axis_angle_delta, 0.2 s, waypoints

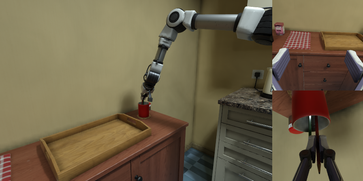R 552 -616 148, 28 -62 -73, 95 31 10, 6. L 597 344 321, 66 -75 -7, -75 -66 5, 96. Camera 522 342 412, 8 -97 -22, -100 -8 -2

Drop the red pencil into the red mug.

right position: 0.0 0.0 -0.2; rotation: 0.72 -0.12 0.68 0.1; gripper: 0.0
left position: 0.0 0.0 0.0; rotation: -0.32 -0.94 -0.08 0.1
